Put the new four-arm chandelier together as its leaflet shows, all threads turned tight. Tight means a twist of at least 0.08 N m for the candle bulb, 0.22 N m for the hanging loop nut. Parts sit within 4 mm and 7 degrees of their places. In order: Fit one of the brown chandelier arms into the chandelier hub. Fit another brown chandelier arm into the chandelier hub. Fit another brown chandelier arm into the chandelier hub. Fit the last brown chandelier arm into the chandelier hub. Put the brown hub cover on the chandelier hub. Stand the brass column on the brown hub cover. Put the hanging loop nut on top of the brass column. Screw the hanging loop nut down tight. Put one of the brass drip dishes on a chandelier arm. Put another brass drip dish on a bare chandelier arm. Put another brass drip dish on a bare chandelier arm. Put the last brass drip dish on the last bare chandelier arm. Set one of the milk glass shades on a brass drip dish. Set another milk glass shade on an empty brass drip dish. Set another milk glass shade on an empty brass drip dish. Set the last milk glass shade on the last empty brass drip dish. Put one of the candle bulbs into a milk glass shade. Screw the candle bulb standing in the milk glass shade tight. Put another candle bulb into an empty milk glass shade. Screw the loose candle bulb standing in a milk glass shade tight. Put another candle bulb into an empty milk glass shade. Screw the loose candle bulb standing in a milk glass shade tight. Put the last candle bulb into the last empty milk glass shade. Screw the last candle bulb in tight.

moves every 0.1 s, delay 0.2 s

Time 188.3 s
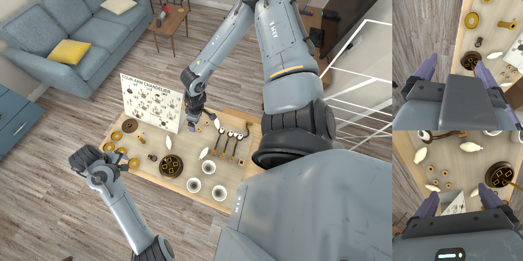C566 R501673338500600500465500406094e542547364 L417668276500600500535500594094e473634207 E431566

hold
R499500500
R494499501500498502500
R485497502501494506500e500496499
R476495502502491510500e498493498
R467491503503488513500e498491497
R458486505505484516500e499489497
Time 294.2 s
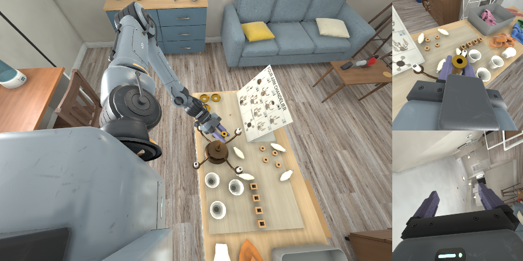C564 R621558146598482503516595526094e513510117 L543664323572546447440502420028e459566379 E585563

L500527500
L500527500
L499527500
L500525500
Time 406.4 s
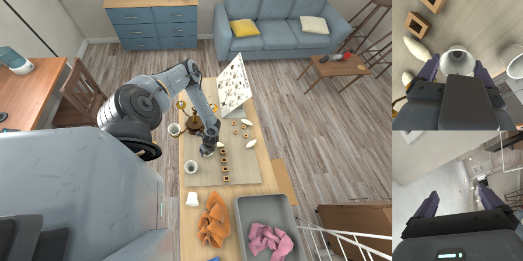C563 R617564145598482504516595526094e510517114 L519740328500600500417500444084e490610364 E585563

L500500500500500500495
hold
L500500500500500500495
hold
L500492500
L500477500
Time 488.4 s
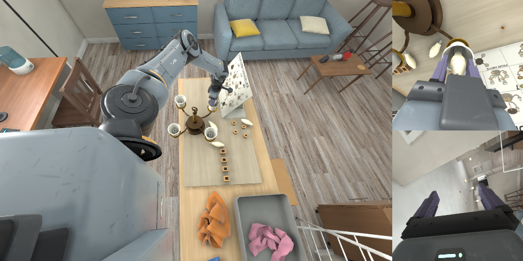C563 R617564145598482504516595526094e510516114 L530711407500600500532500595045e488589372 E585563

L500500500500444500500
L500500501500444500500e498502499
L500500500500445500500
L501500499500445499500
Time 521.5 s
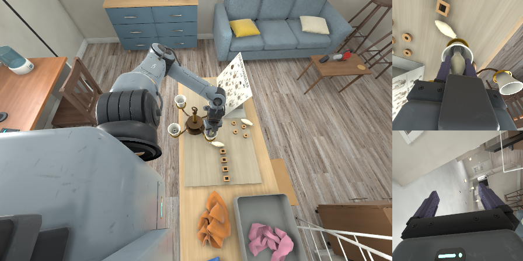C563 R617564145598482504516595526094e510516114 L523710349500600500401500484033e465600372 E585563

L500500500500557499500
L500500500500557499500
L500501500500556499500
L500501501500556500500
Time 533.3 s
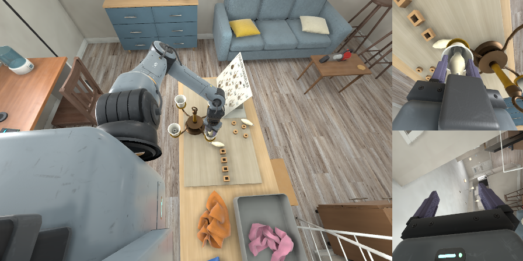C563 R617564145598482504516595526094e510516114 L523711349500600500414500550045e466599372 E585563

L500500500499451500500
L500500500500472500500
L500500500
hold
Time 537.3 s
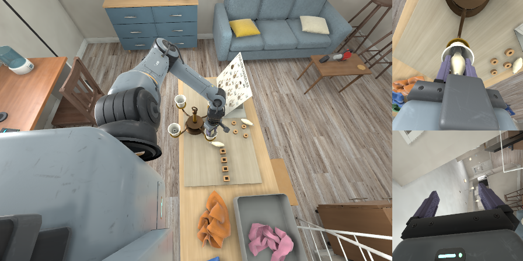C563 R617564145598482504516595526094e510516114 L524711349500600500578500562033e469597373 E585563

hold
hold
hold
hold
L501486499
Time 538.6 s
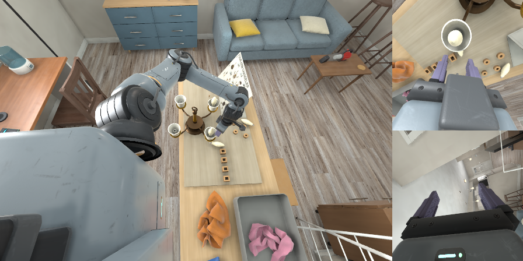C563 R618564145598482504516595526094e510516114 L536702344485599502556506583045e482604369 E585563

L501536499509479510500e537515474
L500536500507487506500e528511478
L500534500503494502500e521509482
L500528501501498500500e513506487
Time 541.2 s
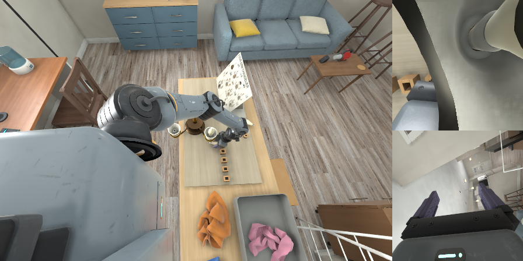C563 R617564145598482504516595526094e510517114 L534749344465594507519500598041e511627338 E585563

L500500500500500500496
hold
L500500500500500500496
hold
L500500500500500500496
hold
L500500500500500500496
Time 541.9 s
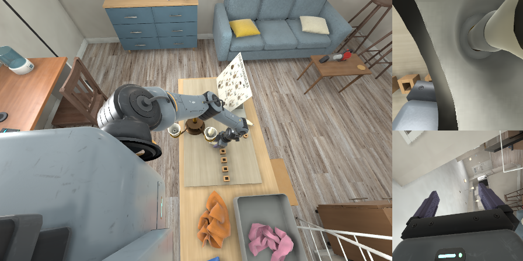C563 R617564145598482504516595526094e510517114 L534749344465594507519500598037e511627338 E585563

hold
L500500500500500500496
L500498499500500500505
L503487495
L507474490
L509462485
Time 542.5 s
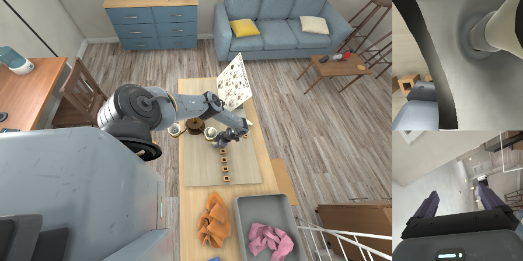C563 R617564145598482504516595526094e510517114 L534748344466594507519500598033e511627338 E585563

L505459479500502501500
L493476478499509500500
L482496480499518499500
L480507487500528499500
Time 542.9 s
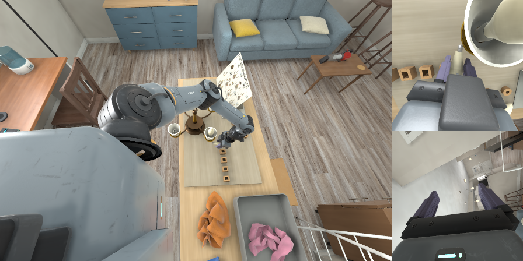C563 R617564145598482504516595526094e510517114 L537733337466594508521500598033e509619347 E585563

L489508495500535499500
L494507498500535500500
L493508498501531501500
L489512496501522501500
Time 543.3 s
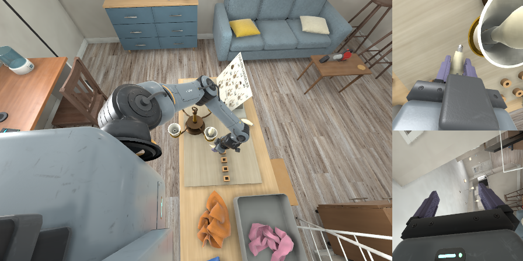C563 R618564145598482504516595526094e510516114 L531734332473594519557500582033e506618350 E585563

L487517494501514501500
L488520495
L492519496500502500500
L496511499
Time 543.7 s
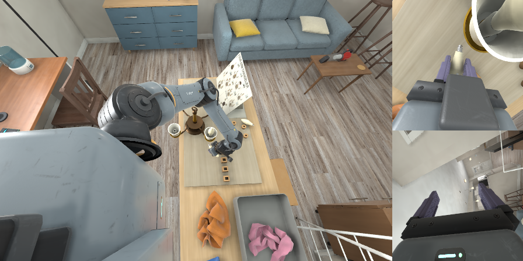C563 R617564145598482504516595526094e510517114 L526739330480594529582500557033e506620348 E585563

hold
L501500500
hold
hold
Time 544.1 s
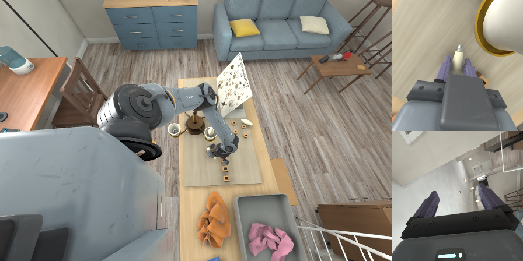C563 R618564145598482504516595526094e510516114 L524744329480594529583500555033e506623346 E585563

L500502500
L500505500499499499500
L500506500
L500505500
L500506499
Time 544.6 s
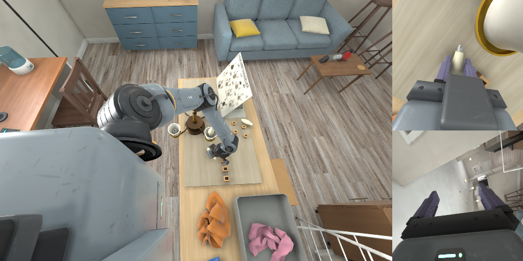C563 R618564145598482504516595526094e510517114 L524746329481594529583500556033e506624346 E585563

L499506500
L499505501
hold
L500500500
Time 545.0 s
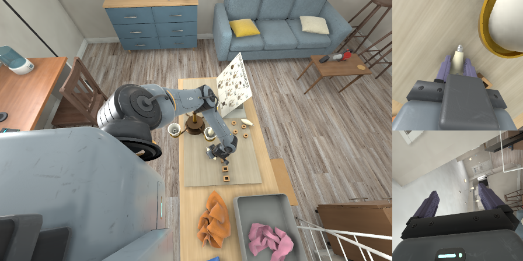C563 R617564145598482504516595526094e510517114 L524748329481594529583500556033e506625345 E585563

hold
hold
hold
hold
hold
L500500499500500500512
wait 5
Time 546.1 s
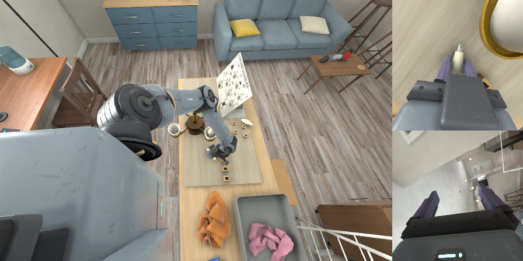C563 R617564145598482504516595526094e510517114 L524749329481594528583500556033e506625344 E585563

hold
L500490500
L500475500499500500500
L502468500496500498500
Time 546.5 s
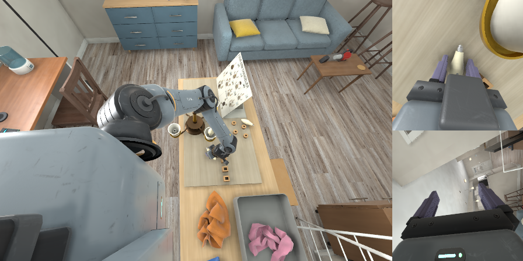C563 R617564145598482504516595526094e510517114 L524748329481594528583500556045e506625344 E585563

L502469499492500495500
L502477497488500492500
L502487496484500490500
L504487494486501491500
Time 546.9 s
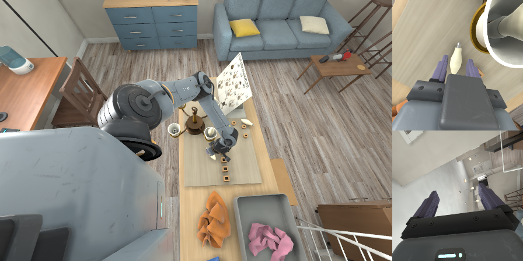C563 R617564145598482504516595526094e510516114 L525735328486597520583500556045e502617354 E585563

L505482493490501493500
L506489492494500496500
L504502493
L503506494
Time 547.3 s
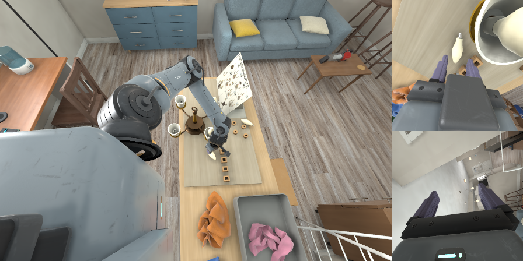C563 R618564145598482504516595526094e510516114 L527728326498600503583500555045e492608364 E585563

hold
hold
hold
L500515500499500499500
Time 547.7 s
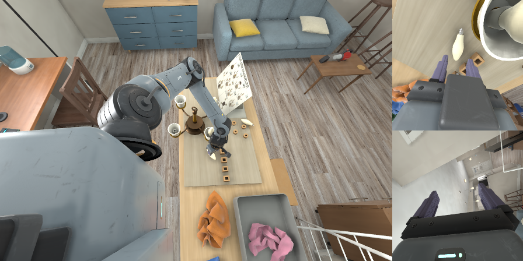C563 R617564145598482504516595526094e510517114 L528730324499600502583500556045e492609364 E585563

L500529499
L499534498
L501531499
L501526501
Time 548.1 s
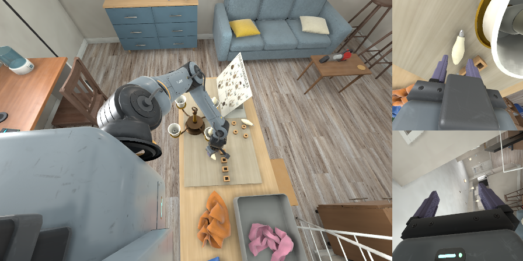C563 R617564145598482504516595526094e510517114 L527738323499600501583500556045e493612362 E585563

L500519500
L500510500
hold
L500500501
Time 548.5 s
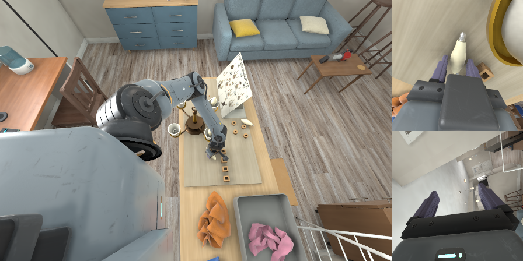C563 R617564145598482504516595526094e510517114 L528748323499600501583500556045e495619356 E585563

hold
L500500500500500500496
hold
L500500500500500500496
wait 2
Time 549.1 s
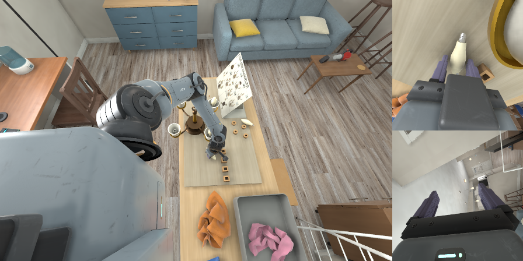C563 R617564145598482504516595526094e510517114 L528749324499600501583500556045e495619356 E585563

L500500500500500500496
hold
L500500500500500500496
hold
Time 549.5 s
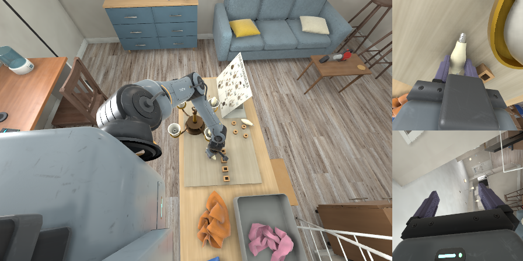C563 R617564145598482504516595526094e510517114 L528749324499600501583500556037e495619356 E585563

L500500500500500500496
hold
L500500500500500500496
L500497500500500500505
L500485500
L500470501
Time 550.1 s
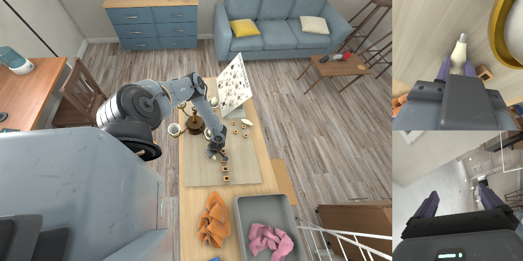C563 R617564145598482504516595526094e510517114 L528749324499600501583500556033e495619356 E585563

L496455503
L491447504500499500500
L482449509502495495500
L474456513504490490500
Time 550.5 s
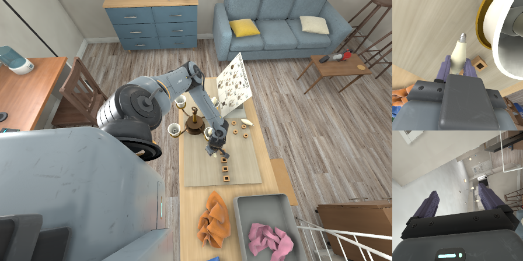C563 R618564145598482504516595526094e510517114 L526733324500600501583499556033e492612362 E585563

L473467514505486484500
L478475513505483480500
L482481511503484480500
L487485510502486482500
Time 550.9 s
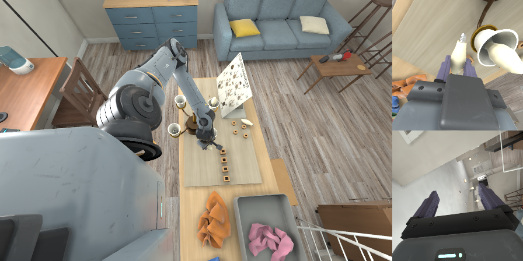C563 R617564145598482504516595526094e510516114 L517716329517598509571482568033e476597372 E585563

L490487509502487483500
L490488508501487482500
L489489509501488482500
L489488509500488482500
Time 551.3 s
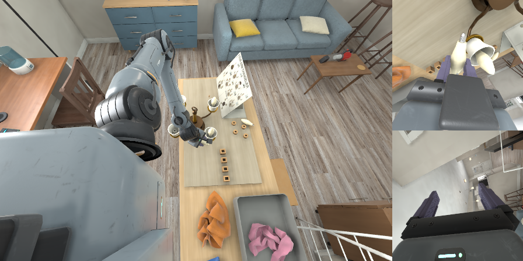C563 R617564145598482504516595526094e510516114 L511709333540590517547464580033e465590375 E585563

L488487510499487479500
L486487511499486476500
L487490509499489480500e490530489
L491493506499493487500e489520491
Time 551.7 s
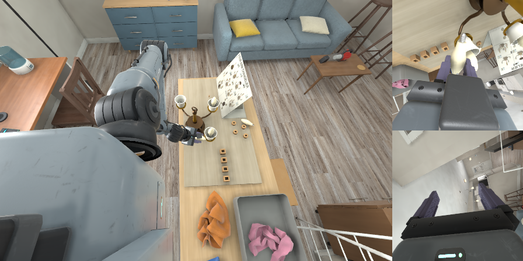C563 R617564145598482504516595526094e510516114 L506703337560576525519456588033e462596373 E585563

L494495504499495490500e487513494
L495496503499496490500e480510494
L494496503499496491500e472507493
L494495504498496491500e469505492
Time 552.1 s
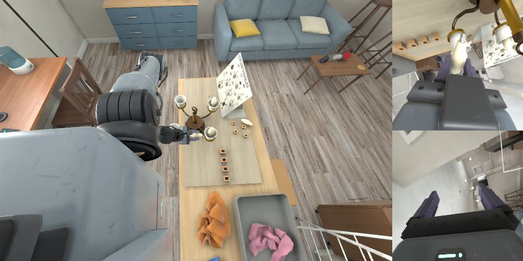C563 R618564145598482504516595526094e510517114 L502700339571563531501456590033e457605370 E585563

L492494505497496488500e466504490
L490493505497495485500e461506485
L489493506496494485500e460506482
L487492507495494482500e459507479
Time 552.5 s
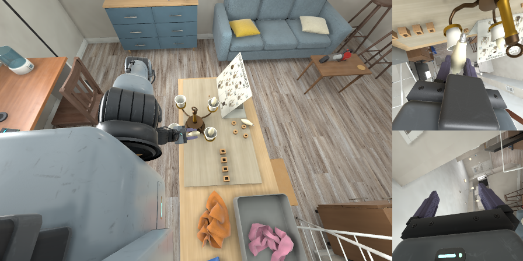C563 R617564145598482504516595526094e510516114 L499698341579552533488460591033e444608366 E585563

L483490510494494477500e453510470
L476490512493494473500e448512459
L470490514492496472500e451514451
L466493516492497474500e457516446
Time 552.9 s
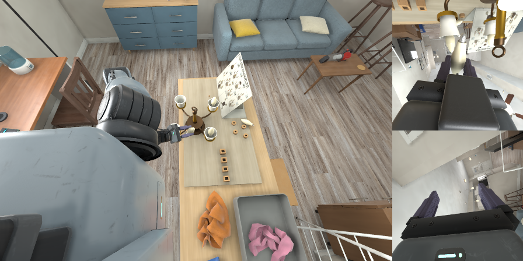C563 R617564145598482504516595526094e510516114 L493694345588529538469475592033e425611356 E585563

L461498518493499479500e466517444
L460504517495500485500e477518447
L465512514e487517455
L474518511e494518462
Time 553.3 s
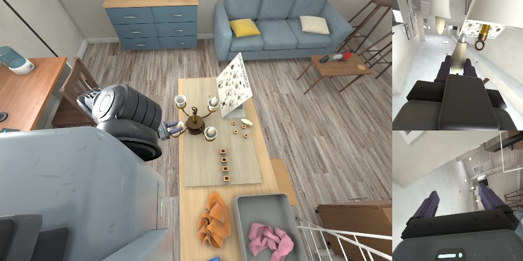C563 R617564145598482504516595526094e510516114 L476692352592501539461497592033e406617333 E585563

L484521508e503520469
L492519504e507519478
L498510501
hold
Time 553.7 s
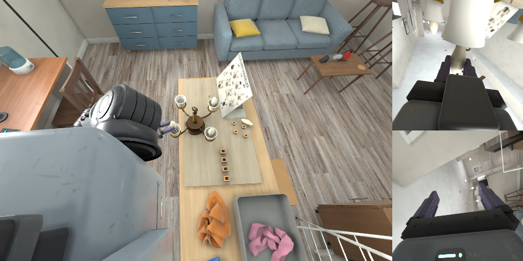C563 R617564145598482504516595526094e510517114 L466700356592498539461500592033e404626316 E585563

hold
L501500501
L500501500
L500503500499500500500
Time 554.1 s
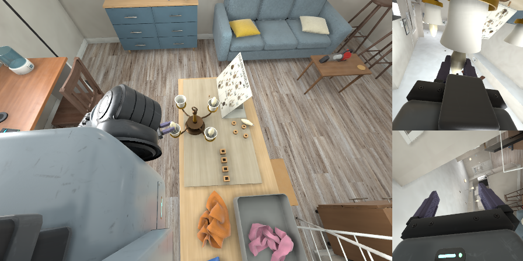C563 R617564145598482504516595526094e510516114 L466701356592498539461500592033e405628313 E585563

L500505500499500501500
L500506500499500501500
L500506500499500501500e500502495
L500506500
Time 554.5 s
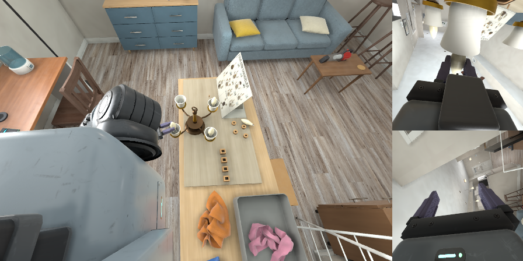C563 R617564145598482504516595526094e510517114 L466703356592500539461500592033e405629313 E585563

L499506500
L500505500
L500505500
hold
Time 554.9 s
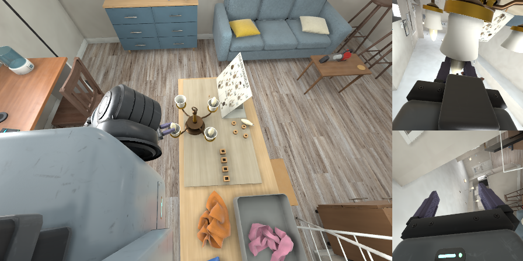C563 R618564145598482504516595526094e510517114 L466705356592500539461501592033e407631311 E585563

hold
L500500500500500500500
hold
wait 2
L500500500500500500519
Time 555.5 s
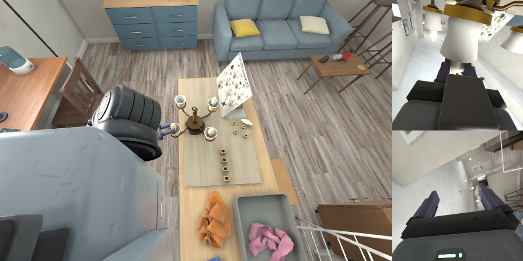C563 R617564145598482504516595526094e510517114 L466706356592500539461500592033e408632310 E585563

hold
hold
hold
hold
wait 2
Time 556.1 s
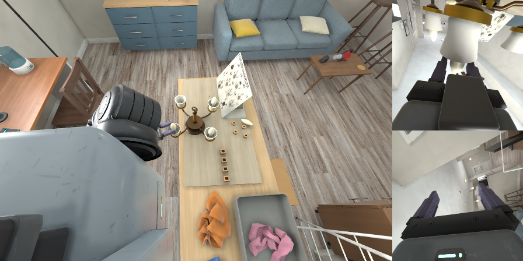C563 R617564145598482504516595526094e510517114 L466706356592500539461500592052e408632310 E585563

L501499502497500507500
L502500502493499517500
L499501502490500522500
L500503498490500522500
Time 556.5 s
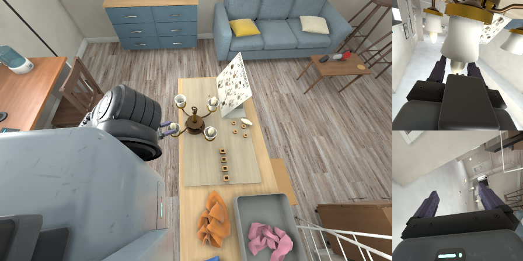C563 R618564145598482504516595526094e510517114 L466706357592508539461501592052e405628314 E585563

L502503497491500520500e510458554
L502502498492500519500e531467562
L501501501491499521500e549470567
L500502502489497524500e560467564
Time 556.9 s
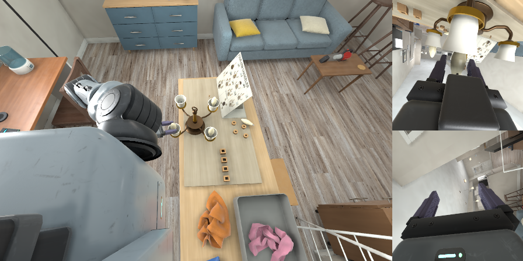C563 R617564145598482504516595526094e510517114 L467707356583542536460501592052e403606338 E585563

L500503502487493526500e570465557
L500504500485489528500e579466547
L500503499484485527500e585463537
L500502500483482524500
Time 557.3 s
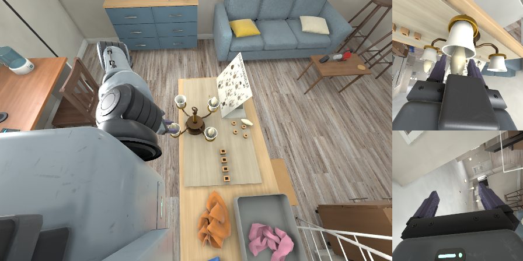C563 R618564145598482504516595526094e510517114 L466708356559575530453502588052e428592365 E585563

L500502502483479522500e563460513
L499503500482475520500
L499501500481471517500e530467500
L498501499480467515500
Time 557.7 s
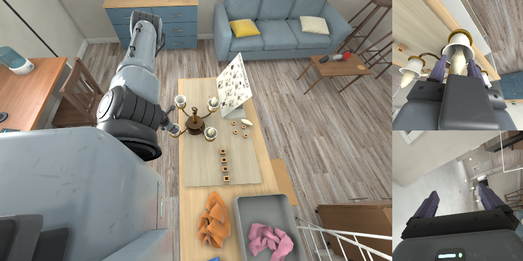C563 R617564145598482504516595526094e510517114 L465709356521596519429502571052e460576377 E585563

L500501500485457509500
L501501499493448503500
L501501499498444500500
L501501499499443500500
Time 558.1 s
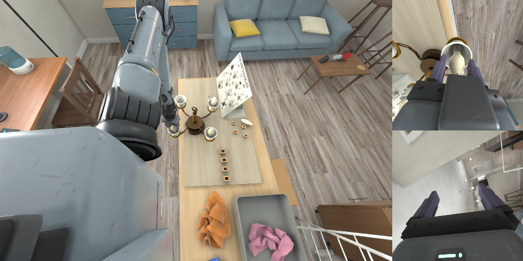C563 R618564145598482504516595526094e510516114 L465709356500600501402500520052e468566377 E585563

L502501500500442500500
L501500499500443500500
L501500499500443500500
L500500500499443500500
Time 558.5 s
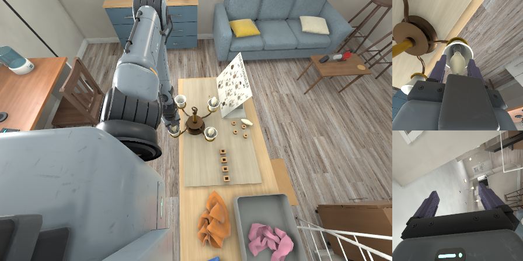C563 R617564145598482504516595526094e510516114 L465709356500600500422500438052e467566377 E585563

L500500500500443500500
L500500500500443500500
L501501499500443500500
L500500500500443500500
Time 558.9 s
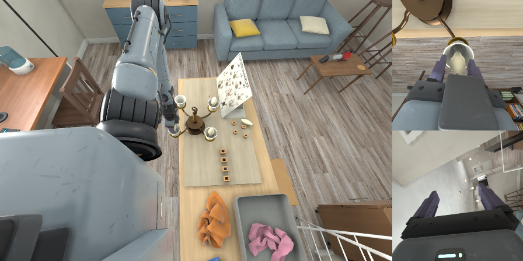C563 R617564145598482504516595526094e510516114 L465709356500600500497500400052e465566377 E585563

L500500500500443500500
L500500500500444500500
L500500500500450500500
L500500500500459500500
